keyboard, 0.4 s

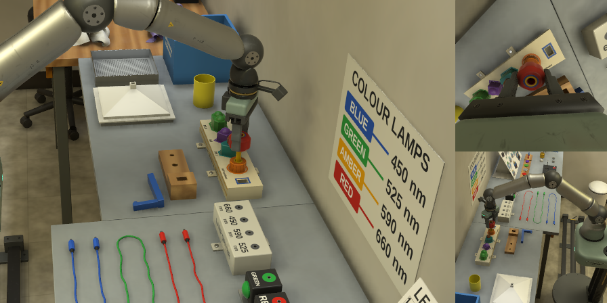R 85 888 1530, 1 100 0, -29 0 -96, 49. Base. Camera 1002, 3 52 86, 100 -6 0

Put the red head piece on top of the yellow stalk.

> f9 x8
